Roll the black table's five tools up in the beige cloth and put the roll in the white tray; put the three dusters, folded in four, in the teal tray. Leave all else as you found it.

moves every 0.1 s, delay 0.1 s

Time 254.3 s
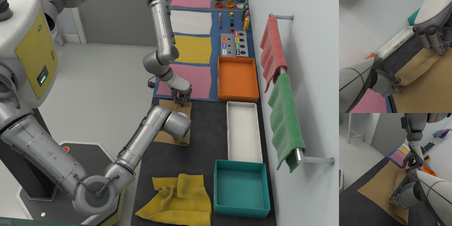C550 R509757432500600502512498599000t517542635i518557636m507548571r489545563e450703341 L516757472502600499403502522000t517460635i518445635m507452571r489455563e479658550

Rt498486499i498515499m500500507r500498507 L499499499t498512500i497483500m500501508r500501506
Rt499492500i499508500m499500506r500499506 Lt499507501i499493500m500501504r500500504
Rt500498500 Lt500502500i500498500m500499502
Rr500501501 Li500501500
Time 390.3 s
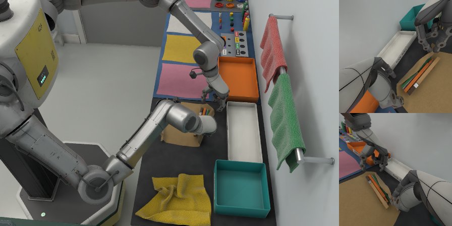C550 R533748430488595529597505522000t517544633i519558635m507548568r489546560e445721359 L547751466479598505417480552038t512486634i516411636m507453580r490457571e485660536

Rt501514494 L498501499
Rt501514495 L498503500
Rt501514495 L498504500
Rt501514495 L497505499
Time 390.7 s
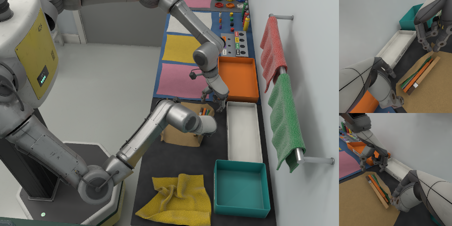C550 R533748430488595529597505522000t517543633i519558634m507548568r489546560e445721359 L547753465479598505417480552038t512486634i516411636m507453580r490457571e485661535

Rt501514495 L497505499
Rt501514495 L497505500
Rt501514495 L497503500
Rt501514495 L496502500
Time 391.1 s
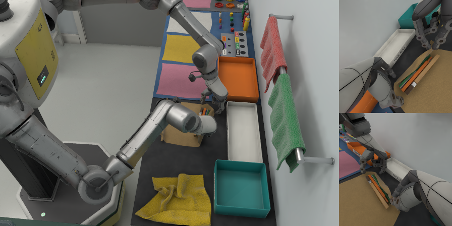C550 R533748430488595529597505522000t517544633i519558634m507548568r489546560e445721359 L546755465479598505417480552038t512486634i516411636m507453580r490457571e485663535

Rt501514495 L495502500
Rt501514495 L493501500
Rt501514494 L492500500
Rt501514494 L492499499
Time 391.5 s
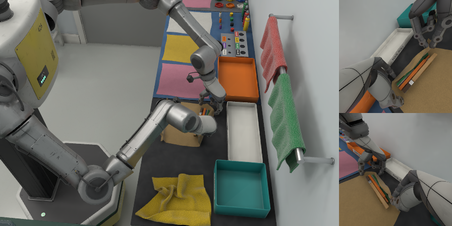C550 R533748430488595529597505522000t517544633i519558635m507548568r489546560e445721359 L544756465479598505417480552038t512486634i516411636m507453580r490457571e484662536

Rt501514494 L492499499
Rt501514495 L492499499
Rt501514495 L492499499
Rt501514495 L492498499
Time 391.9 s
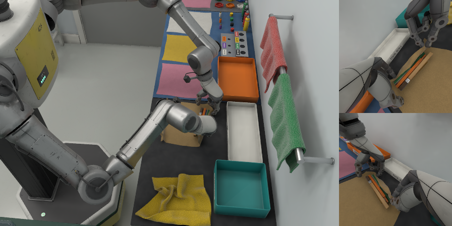C550 R533748430488595529597505522000t517543633i519558634m507548568r489546560e445721359 L541756465479598505417480552038t512486634i516411636m507453580r490457571e484661537

Rt501514495 L492498500e501498499
Rt501514495 L492498500e501498499
Rt501514495 L493498500e502499497
Rt501514495 L493498499
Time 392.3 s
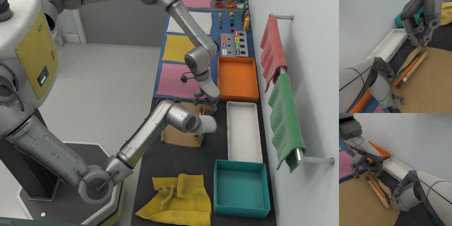C550 R533748430488595529597505522000t517544633i519558634m507548568r489546560e445721359 L539756465479598505417480552038t512486634i516411636m507453580r490457571e484659538

Rt501514495 L493497499
Rt501514495 L494496500
Rt501514494 L495495500
Rt501514494 L495495499
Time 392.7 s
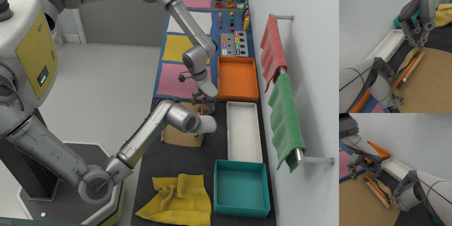C550 R533748430488595529597505522000t517544633i519558635m507548568r489546560e445721359 L537755465479598504417480552038t512486634i516411636m507453580r490457571e484657538

Rt501514494 L495495499
Rt501514495 L495494500
Rt501514495 L496494500
Rt501514495 L497494500
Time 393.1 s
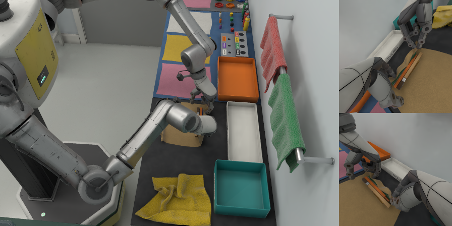C550 R533748430488595529597505522000t517543633i519558634m507548568r489546560e445721359 L535753465479598505417480552038t512486634i516411636m507453580r490457571e484655539

Rt501514495 L498495500
Rt501514495 L498496500
Rt501514495
Rt501514495
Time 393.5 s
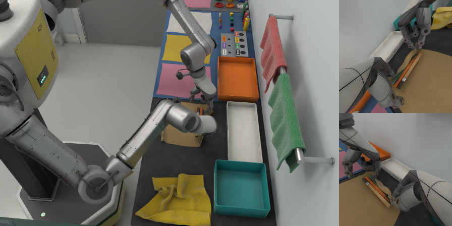C550 R533748430488595529597505522000t517544633i519558634m507548568r489546560e445721359 L535751465479598505417480552038t512486634i516411636m507453580r490457571e484654540

Rt501514495
Rt501514495
Rt501514494
Rt501514494
Rt501514494
Rt501514495
Rt501514495
Rt501514495
Rt501514495
Rt501514495
Rt501514495
Rt501514495
Rt501514495
Rt501514495
Rt501514494
Rt501514494
Rt501514494
Rt501514495
Rt501514495
Rt501514495
Rt501514495
Rt501514495
Rt501514495
Rt501514495
Rt501514495
Rt501514495
Rt501514494
Rt501514494 Lt501497500
Rt501514494 L499498500i500504500
Rt501514495 L499497500
Rt501514495 L500495500i500502500
Rt501514495 L501492501500501498500t500503500i500501500
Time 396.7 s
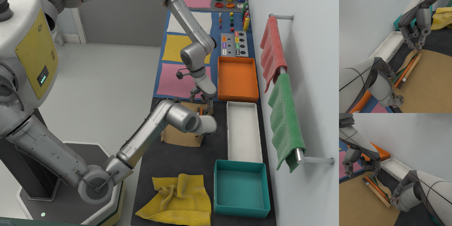C550 R533748430488595529597505522000t517543633i519558634m507548568r489546560e445721359 L535751465479598505417480552034t513484634i516414636m507453580r490457571e484654540

Rt501514495 L503490502500501497500t500499500i500501500
Rt501514495 L504490502500500497500t500496499i500507499m500500499r500500499
Rt501514495 L506493501499500496500t500501500i500501500
Rt501514495 L507496501499501495500t500499500i500502500m500500501r499500500
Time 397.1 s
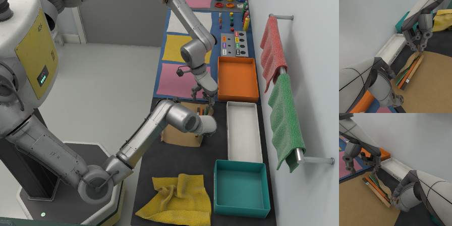C550 R533748430488595529597505522000t517544633i519558635m507548568r489546560e445721359 L538747466484599504417484553030t513482634i516418635m507453579r490457571e483651541

Rt501514495 L508499502498502494500t501497500i500504500m500500501r500500501
Rt501514495 L509500502498502494500t501493500
Rt501514494 L509502502498502494500t501496500i500505500
Rt501514494 L509502501498502493500t501496500i500503500
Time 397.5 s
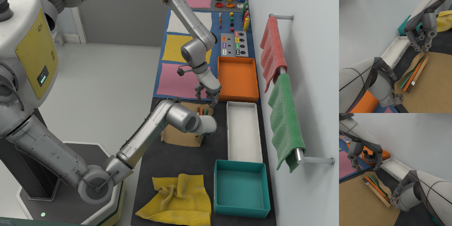C550 R533748430488595529597505522000t517544633i519558635m507548568r489546560e445721359 L542748466492600502417492555024t514478634i516422635m507453580r490457572e483652542

Rt501514494 L509502501498502493500t501497500
Rt501514495 L508502500498501494500t500496499i500505499m500500499r500500499
Rt501514495 L506504500499501496500t500501500i499500500m500499500r499500500
Rt501514495 L504505500499501497500t500498500i499501500
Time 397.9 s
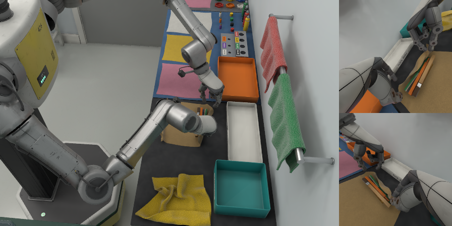C550 R533748430488595529597505522000t517543633i519558634m507548568r489546560e445721359 L546749467500600499418500557019t514475634i517425635m507453580r490457571e483654543

Rt501514495 L503506500t500497500i500503500m499500500
Rt501514495 L502506500t500501500i501500500m499500500
Rt501514495 L501504500t500499500i500501500r501500500
Rt501514495 L500501500
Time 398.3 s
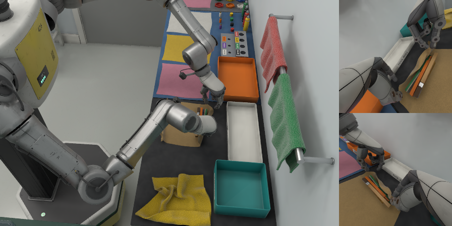C550 R533748430488595529597505522000t517544633i519558635m507548568r489546560e445721359 L548752467501600499418502558020t514475634i517425635m506453580r489457571e483657542

Rt501514495 L499500500m501500500
Rt501514495
Rt501514494
Rt501514494
Rt501514494
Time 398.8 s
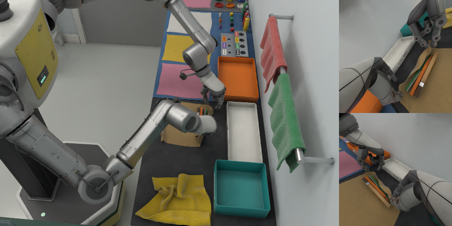C550 R533748430488595529597505522000t517543633i519558634m507548568r489546560e445721359 L548752467501600499418502558018t515473634i516425635m507453580r490457571e483657542

Rt501514495
Rt501514495 L498498499
Rt501514495
Rt501514495
Rt501514495
Rt501514495
Rt501514495
Rt501514495
Rt501514495
Rt501514494
Rt501514494
Rt501514494
Rt501514495
Rt501514495
Rt501514495
Rt501514495
Rt501514495
Rt501514495
Rt501514495
Rt501514495
Rt501514495
Rt501514494
Rt501514494
Rt501514494
Rt501514495
Rt501514495
Rt501514495
Rt501514495
Rt501514495
Rt501514495
Rt501514495
Rt501514495
Rt501514495
Rt501514494
Rt501514494
Rt501514494
Rt501514495
Rt501514495
Rt501514495
Rt501514495
Rt501514495
Rt501514495
Rt501514495
Rt501514495
Rt501514495
Rt501514494
Rt501514494
Rt501514494
Rt501514495
Rt501514495
Rt501514495
Rt501514495
Rt501514495
Rt501514495 L498499499
Rt501514495 L498500499
Rt501514495 L498502499
Rt501514495 L498505500
Rt501514494 L498507500
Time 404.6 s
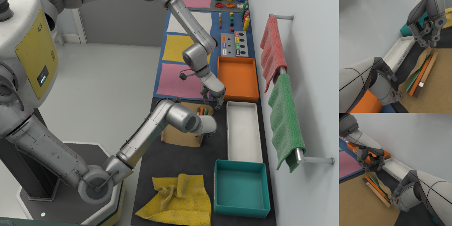C550 R533748430488595529597505522000t517544633i519558635m507548568r489546560e445721359 L548753467501600499418502558018t515473634i516425635m507453580r490457571e483658541

Rt501514494 L498508500
Rt501514494 L498507499
Rt501514495 L499506499
Rt501514495 L499504500
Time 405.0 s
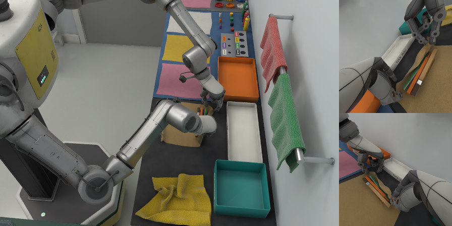C550 R533748430488595529597505522000t517543633i519558634m507548568r489546560e445721359 L548757467501600499418502558018t515473634i516425635m507453580r490457571e483660540

Rt501514495 L498503500
Rt501514495 L498502500
Rt501514495
Rt501514495 L498500499
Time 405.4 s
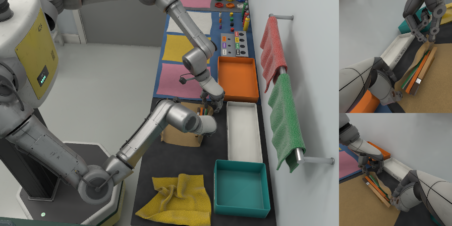C550 R533748430488595529597505522000t517544633i519558634m507548568r489546560e445721359 L548758467501600499418502558018t515473634i516425635m507453580r490457571e483661540

Rt501514495
Rt501514495
Rt501514495
Rt501514494
Rt501514494
Rt501514494
Rt501514495
Rt501514495
Rt501514495
Rt501514495 Lt500496499i501505499m500500499r500500498
Rt501514495 Lt500499500i500502500m499500500r499500500
Rt501514495 Lt501497500i500504500
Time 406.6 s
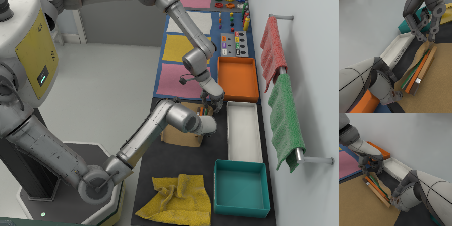C550 R533748430488595529597505522000t517544633i519558635m507548568r489546560e445721359 L548758467501600499418502558015t515471634i517428635m507453579r489457571e483661540

Rt501514495 Lt500498501r500500501
Rt501514495 Lt501497500i500504500m500500501
Rt501514495 Lt501497500i500504500
Rt501514494 L498499500500500499500t500499500i500501500
Rt501514494 Lt500495499i500504499m500500498r500500498
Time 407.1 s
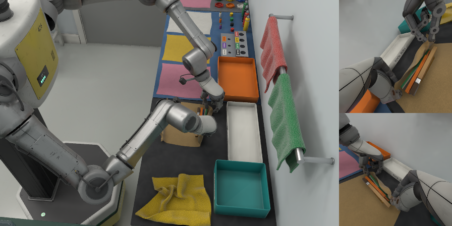C550 R533748430488595529597505522000t517544633i519558635m507548568r489546560e445721359 L548758467502600499418502558010t515468634i517432635m507453580r489457571e483661540

Rt501514494 Lt500495499i500505499m500500496r500500497
Rt501514495 Lt500495499r500500497
Rt501514495 L499499500499500499500m500500497r500500497
Rt501514495 Lt500497500i500502500m500500497r500500497
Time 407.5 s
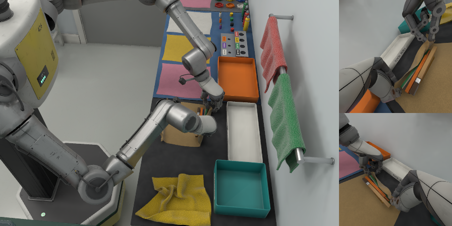C550 R533748430488595529597505522000t517543633i519558634m507548568r489546560e445721359 L548758467502600499418503558003t516464633i517436635m507453576r489457568e483661541

Rt501514495 Lt500498500m500500497r500500497
Rt501514495 Lt500498500i500502500m500500497r500499497
Rt501514495 Lt500497499i501502499m500499498
Rt501514495 Li500502499
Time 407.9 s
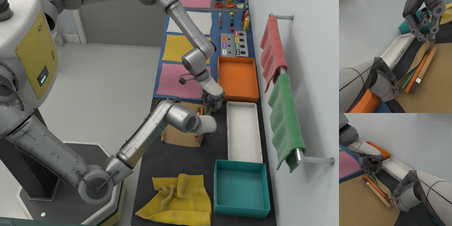C550 R533748430488595529597505522000t517544633i519558635m507548568r489546560e445721359 L548758467503600498418504558000t517462633i517439634m507453572r489456564e483661541

Rt501514495 Lr500499499
Rt501514495 Li500501500
Rt501514494
Rt501514494
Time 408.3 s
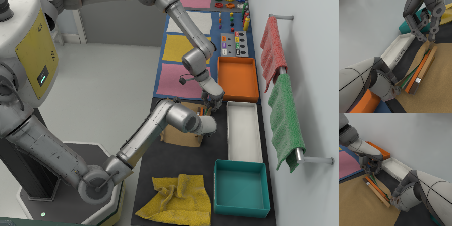C550 R533748430488595529597505522000t517544633i519558634m507548568r489546560e445721359 L548758467503600498418504558000t517460632i518440634m507452572r489455563e483661541

Rt501514494
Rt501514495
Rt501514495
Rt501514495
Rt501514495
Rt501514495
Rt501514495
Rt501514495
Rt501514495
Rt501514495
Rt501514494
Rt501514494
Rt501514494
Rt501514495
Rt501514495
Rt501514495
Rt501514495
Rt501514495
Rt501514495
Rt501514495
Rt501514495
Rt501514495
Rt501514494
Rt501514494
Rt501514494
Rt501514495
Rt501514495
Rt501514495
Rt501514495
Rt501514495
Rt501514495
Rt501514495
Rt501514495
Rt501514495
Rt501514494
Rt501514494
Rt501514494
Rt501514495
Rt501514495
Rt501514495
Rt501514495
Rt501514495
Rt501514495
Rt501514495
Rt501514495
Rt501514495
Rt501514494
Rt501514494
Rt501514494
Rt501514495
Rt501514495
Rt501514495
Rt501514495
Rt501514495
Rt501514495
Rt501514495
Rt501514495
Rt501514495
Rt501514494
Rt501514494
Rt501514494
Rt501514495
Rt501514495
Rt501514495
Rt501514495
Rt501514495
Rt501514495
Rt501514495
Rt501514495
Rt501514495
Rt501514494
Rt501514494
Rt501514494
Rt501514495
Rt501514495 Lt500495499i501505498
Rt501514495 Lt501489497i502511496m500500498r500500499
Rt501514495 Lt501489497m500500497r500499498
Rt501514495 Lt500489496i501510496
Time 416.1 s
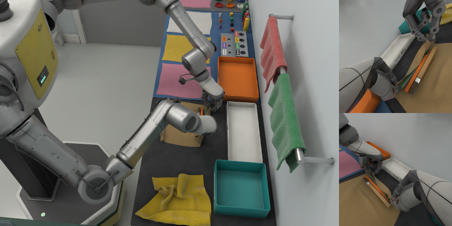C550 R533748430488595529597505522000t517544633i519558634m507548568r489546560e445721359 L548758467503600498418504558000t517458632i518442633m507452570r489454562e483661541

Rt501514495 Lt500489496m500499498r500499498
Rt501514495 Lt500489496i501511496
Rt501514495 Lt501489496
Rt501514495 Lt501489496i502511496m500500499
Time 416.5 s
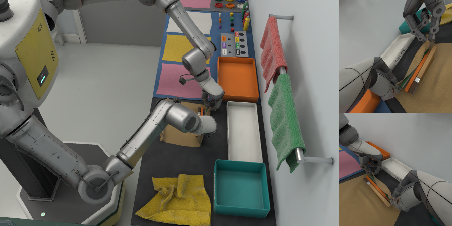C550 R533748430488595529597505522000t517544633i519558635m507548568r489546560e445721359 L548758467503600498418504558000t517458632i518442634m507451569r489454561e483661541

Rt501514494 Lt501488496
Rt501514494 Lt501488496
Rt501514494 Lt501488496
Rt501514495 Lt501488496
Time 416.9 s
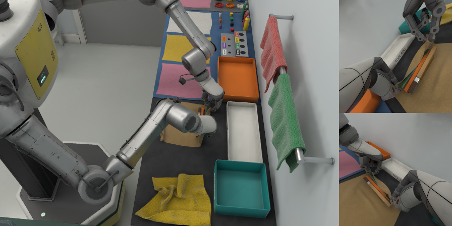C550 R533748430488595529597505522000t517543633i519558634m507548568r489546560e445721359 L548758467503600498418504558000t517458633i518442634m507451568r489454560e483661541

Rt501514495 Lt501488496i502512496
Rt501514495 Lt501488496
Rt501514495 Lt501488495i502512495
Rt501514495 L497498499t501487496i502513495
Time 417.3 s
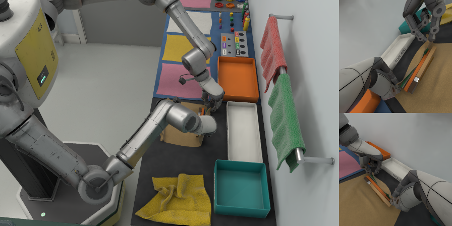C550 R533748430488595529597505522000t517544633i519558634m507548568r489546560e445721359 L548758467503600498418504558000t517458633i518442634m507451568r489454560e483661541

Rt501514495 L497497499500499500500t501486496
Rt501514495 L497495500500498500500t501488496i502511496
R498499500t501514495 L497494500500498500500t500493498i501507498
Rt501514495 L496492500500498500500t500495499i500505499
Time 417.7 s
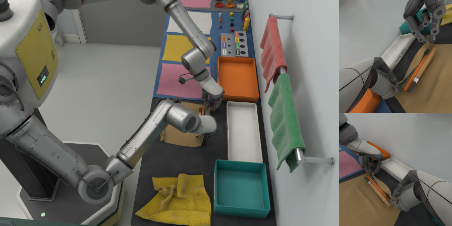C550 R533748430488595529597505522000t517544633i519558635m507548568r489546560e445721359 L548757467503600498417504556000t517457633i519442635m507451568r489454560e483660541

R497500500t501514494 L495492499501497500500t500495498i500506498
Rt501514494 L494492499501496500500t500494498
R497499500t501514494 L492492499500496500500t500493498i501507498
R496499500t501514495 L492492500500496500500t500492498e501493499
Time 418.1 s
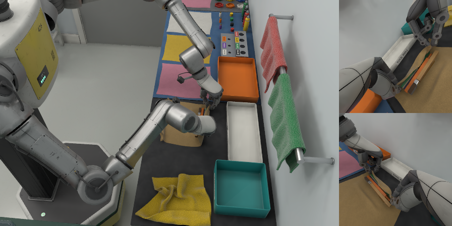C550 R533748430488595529597505522000t517543633i519558634m507548568r489546560e444722359 L546754467503600498415504552000t517458634i518442635m507451568r489454560e483657542

R496499500t501514495 L492492501500495500500t500492498
R496499500t501514495 L492492500500495500500t500492497i501507497
R496499500500501500500t501514495 L491493500501495500500t501491497i502508497
R495500500499502499500t501514495e498501499 L490495500501495500500t501491497
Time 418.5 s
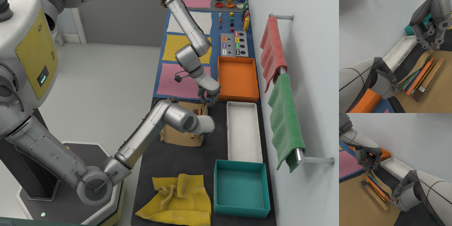C550 R531748430488595529597505522000t517544633i519558635m507548568r489546560e443723359 L543751467503600498411504546000t517458634i518442635m507451568r489454560e482654543

R494500500499503498500t501514495e497502499 L490496500500495500500t501491497
R493500500499504498500t501514495 L489497501500495500500t501490497i501509497
R493500501499504498500t501514495 L488497501501495500500t501490497
R493500501499504498500t501514494 L488497501501495500500t501490497i501510496
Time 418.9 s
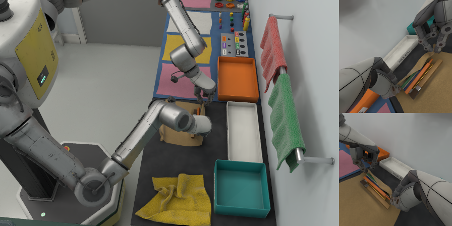C550 R529749430493596528599503517000t517544633i519558635m507548568r489546560e441724358 L539750467504600499408504539000t517458634i518442635m507451568r489454560e482654545

R493501501499504499500t501514494 L489497501500495500500t501489497
R492502501498504499500t501514494 L489498500500495500500t501489496
R492501501498504499500t501514495 L489499500500495501500t501489496i502511496
R492501501499503499500t501514495 L489500500500496500500t501489496
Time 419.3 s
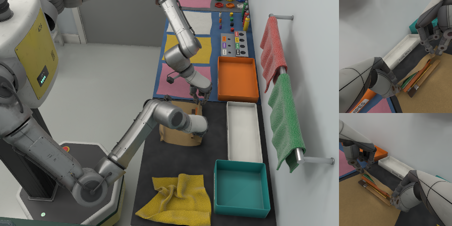C550 R527749430496596526599502511000t517543633i519558634m507548568r489546560e439726359 L535750468504600499406504533000t517457634i518442635m507451568r489454560e481655546

R492502501499503499500t501514495 L489500500501496500500t501488496
R492502501498503499500t501514495 L489500500501497500500t501488496i501512495
R493501500498503499500t501514495 L491499500500497500500t501488496
Rt501514495 L494500500t501487496i502513495
